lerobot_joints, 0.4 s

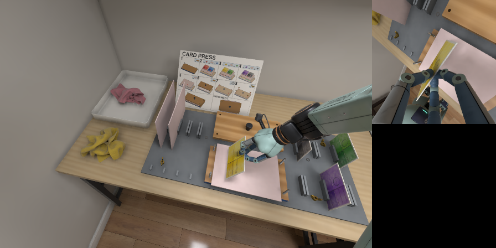R joints 4 20 121 43 43 52, 395 87 165, -1 46 -89, 0 -89 -46, 0, tips 0 -9 147, 6 4 146, -6 4 146. Torso joints 293. Base. Camera 44 228 738, 60 14 -79, 23 -97 0
{"j1.pos": 4.0, "j2.pos": 19.6, "j3.pos": 121.4, "j4.pos": 42.6, "j5.pos": 43.3, "j6.pos": 51.8, "grip.pos": 0, "thumb_x.pos": 0.0, "thumb_y.pos": -9.1, "thumb_z.pos": 146.6, "index_x.pos": 5.9, "index_y.pos": 4.3, "index_z.pos": 145.8, "middle_x.pos": -5.8, "middle_y.pos": 4.3, "middle_z.pos": 145.9, "t1.pos": 293.3, "forward.pos": 0.0, "left.pos": 0.0, "turn_left.pos": 0.0}

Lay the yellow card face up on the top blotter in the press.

{"j1.pos": 1.7, "j2.pos": 20.1, "j3.pos": 121.9, "j4.pos": 45.1, "j5.pos": 41.7, "j6.pos": 51.5, "grip.pos": 0, "thumb_x.pos": 0.0, "thumb_y.pos": 0.2, "thumb_z.pos": 142.0, "index_x.pos": -3.8, "index_y.pos": -2.0, "index_z.pos": 139.3, "middle_x.pos": 4.0, "middle_y.pos": -2.0, "middle_z.pos": 139.3, "t1.pos": 293.4, "forward.pos": 0.0, "left.pos": 0.0, "turn_left.pos": 0.0}
